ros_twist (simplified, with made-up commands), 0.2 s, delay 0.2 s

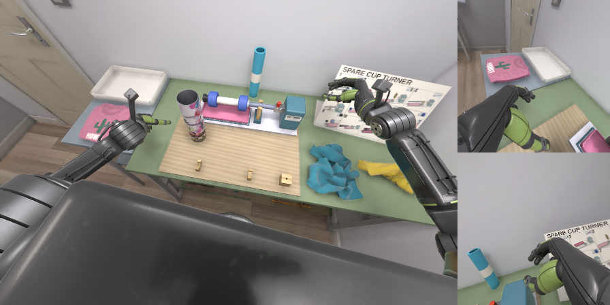R 616 -209 991, 44 71 -55, 89 -41 19, 29, tips 15 25 125, 24 68 126, 6 69 125, -10 41 66, -21 39 59. L 417 384 893, 68 -25 -69, -16 -97 20, 87, tips 15 4 124, 23 -98 125, 6 -98 125, -10 -40 66, -22 -39 60. Base. Head 14 62. Camera 84 17 1399, 46 12 -88, 25 -97 0

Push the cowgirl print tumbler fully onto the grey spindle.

right_twist: {linear: {x: 0.000, y: -0.002, z: -0.001}, angular: {x: 0.00, y: 0.00, z: 0.00}}
right_gripper: {position: 0.029}
right_thumb: {thumb_x: 0.000, thumb_y: 0.000, thumb_z: 0.000}
right_index: {index_x: 0.000, index_y: 0.000, index_z: 0.000}
right_middle: {middle_x: 0.000, middle_y: 0.000, middle_z: 0.000}
right_ring: {ring_x: 0.000, ring_y: 0.000, ring_z: 0.000}
right_little: {little_x: 0.000, little_y: 0.000, little_z: 0.000}
left_twist: {linear: {x: -0.044, y: -0.113, z: 0.000}, angular: {x: 0.29, y: -0.42, z: 0.46}}
left_gripper: {position: 0.086}
left_thumb: {thumb_x: 0.000, thumb_y: 0.000, thumb_z: 0.000}
left_index: {index_x: 0.000, index_y: 0.000, index_z: 0.000}
left_middle: {middle_x: 0.000, middle_y: 0.000, middle_z: 0.000}
left_ring: {ring_x: 0.000, ring_y: 0.000, ring_z: 0.000}
left_little: {little_x: 0.000, little_y: 0.000, little_z: 0.000}
cmd_vel: {linear: {x: 0.000, y: 0.000}, angular: {z: 0.00}}
head: {pan: 0.00, tilt: 0.00}
